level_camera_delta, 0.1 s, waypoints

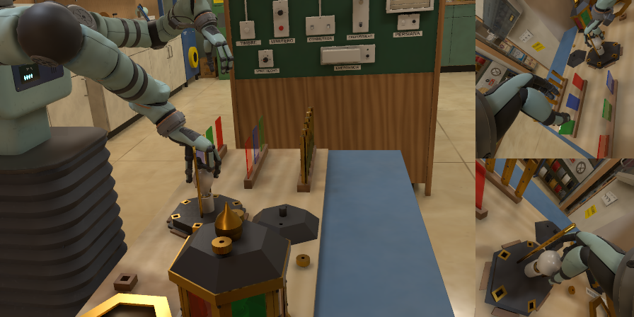R -105 374 905, 0 100 0, 93 0 -38, 21, tips -5 15 104, 31 61 105, 5 37 60. L -70 203 1240, 0 100 -1, -64 1 77, 42, tips 12 -12 105, 17 -67 106, 3 -66 105. Base. Camera 491, -3 35 94, 100 8 0

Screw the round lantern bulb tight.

R500499500500500500482t506510500i495491499m500500500 L500500500500500500499t500500500i500500500m500501500 B500501500
